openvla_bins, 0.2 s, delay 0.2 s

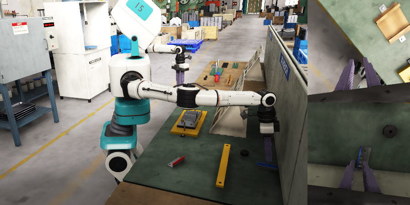R 480 226 1053, 18 94 30, 39 -35 85, 22. L 190 -122 1823, 3 93 36, 64 26 -72, 26. Base. Camera 668, -3 -93 -36

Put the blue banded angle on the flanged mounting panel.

128 139 132 128 128 128 43 128 128 128 128 128 128 52 128 128 128
